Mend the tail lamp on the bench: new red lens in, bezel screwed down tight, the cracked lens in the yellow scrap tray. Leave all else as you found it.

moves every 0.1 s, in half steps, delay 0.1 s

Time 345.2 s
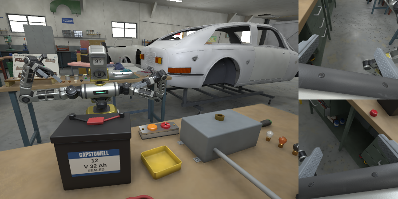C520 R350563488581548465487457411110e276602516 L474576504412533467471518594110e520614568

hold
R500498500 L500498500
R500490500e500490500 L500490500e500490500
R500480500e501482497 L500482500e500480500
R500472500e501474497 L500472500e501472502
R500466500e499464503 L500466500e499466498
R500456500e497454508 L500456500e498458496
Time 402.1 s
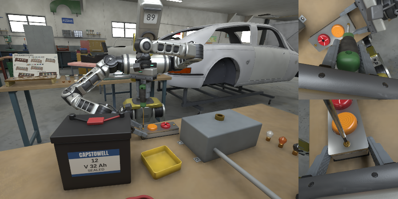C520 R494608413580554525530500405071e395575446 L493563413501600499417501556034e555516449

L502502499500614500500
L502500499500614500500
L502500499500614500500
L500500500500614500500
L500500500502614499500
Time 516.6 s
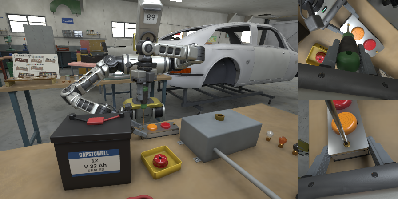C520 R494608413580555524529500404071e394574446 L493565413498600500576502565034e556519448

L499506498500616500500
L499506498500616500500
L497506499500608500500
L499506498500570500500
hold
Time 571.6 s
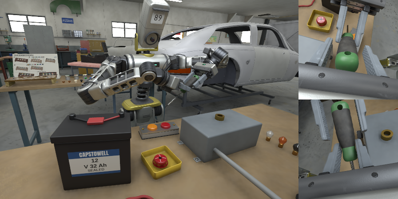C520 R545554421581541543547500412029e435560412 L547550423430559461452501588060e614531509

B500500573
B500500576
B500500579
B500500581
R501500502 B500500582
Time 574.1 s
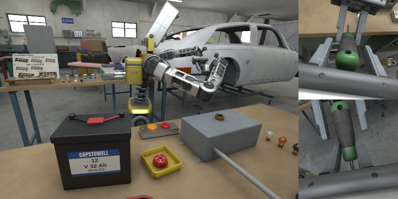C520 R601554533491541591599500510029e569560428 L600550536510559420401501488060e546531631

L500500500
hold
hold
L499492512
L498482525
L495468544
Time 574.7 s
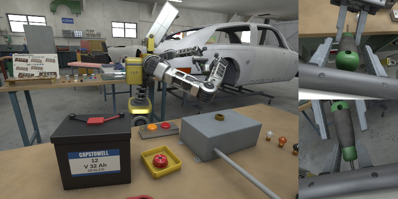C520 R601554533491541591599500510029e569560428 L600549537509559420401501489060e545531631

R501500497 L493460558500498500500
R509506485496504500500 L496468565500488500500
R521512469489510500500 L500488564501476502500
R537520444481518502500 L504516559503462503500
R551528423474524501500 L509538555503450503500
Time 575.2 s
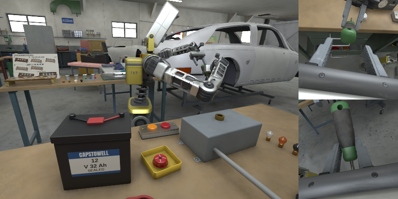C520 R603556530494544589600501507029e568559426 L599542552517560421402500479060e536529638

R558532409470526500500 L512550552503444501500
R559534406470528502500 L512552552503442501500
R561536405471530504500 L510552552502440504500
R561538405473530503500 L511552554502440504500
R559540406477530503500 L508550553503444503500
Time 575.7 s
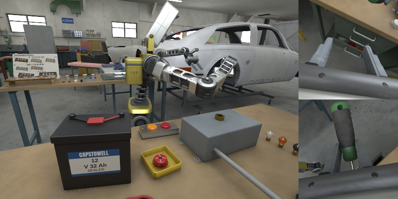C520 R618564506513566574598501482029e563552417 L602555567552562441425500434060e520531646

R558542409481532506500 L507546550503448503500e481502506
R557544407484534507500 L506534539501460502500e492502501
R557546407485534505500 L506520524500474500500e498500501
R557546407487534506500 L503510512
R556544409490536507500
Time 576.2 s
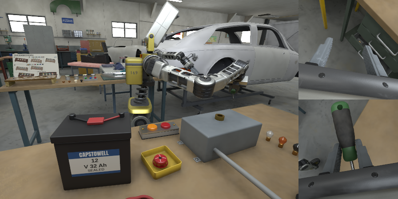C520 R634576480529579555588501453029e559550412 L604565578570564467458500409060e516532647

R558544409491538504500
R557544407493542503500
R554550410495546504500 L500500500
R552556416495548504500
R544562428496544502500
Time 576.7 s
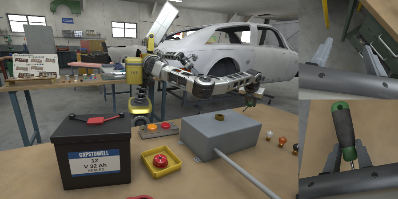C520 R649589455541584535564501423029e558551412 L604565578570564468459500409060e515532647

R536566443497538499500
R521566464499526498500
R511560484500512500500
R505548496500504500500
R500534500
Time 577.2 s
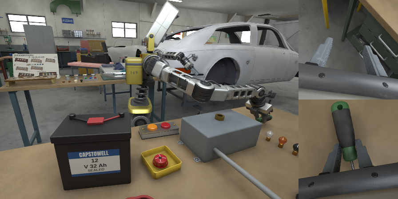C520 R657606441549585521540500408029e560556415 L604565578570564468459500409060e515532647

R498520501
R500510500
hold
hold
hold
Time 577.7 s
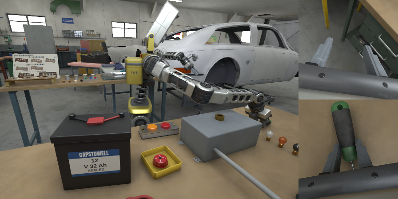C520 R657611441549585521539500408029e560558416 L604566578570564468459500409060e515532647

R500500500500500500532
hold
hold
hold
hold
hold
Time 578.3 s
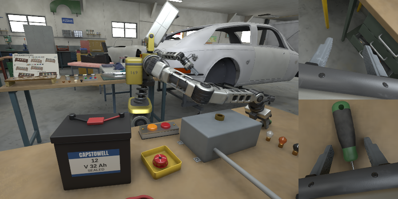C520 R657611441549585521539500408061e560558416 L604566578570564468459500409060e515532647

R500492500
R498480501
R498460501
R497444499
R497428497
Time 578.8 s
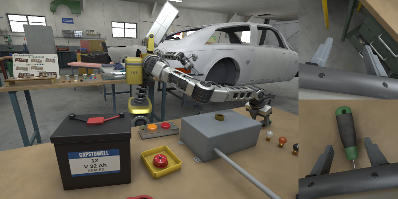C520 R657605441549585521539500408061e559556415 L604566578570564468459500409060e515532647

R494420496
R492418497
R492426497
R493444499
R495466498
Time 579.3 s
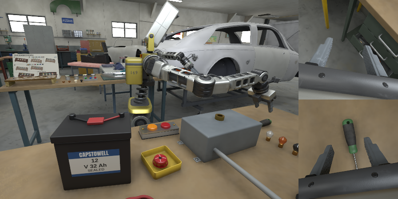C520 R655585440549585520539499408061e559549412 L604565578570564468459500409060e515532647

R499484498
R500496500
hold
hold
R500500500
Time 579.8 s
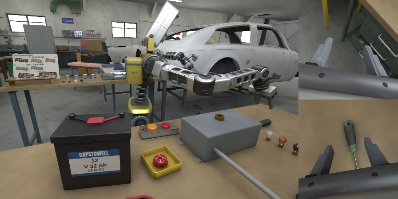C520 R654582440549585521539500408061e559547411 L604566578570564468459500409060e515532647

hold
hold
hold
hold
hold
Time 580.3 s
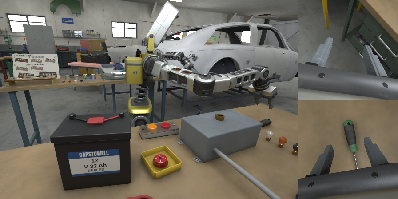C520 R654582440549585521539500408061e559547411 L604566578570564468459500409060e515532647

done
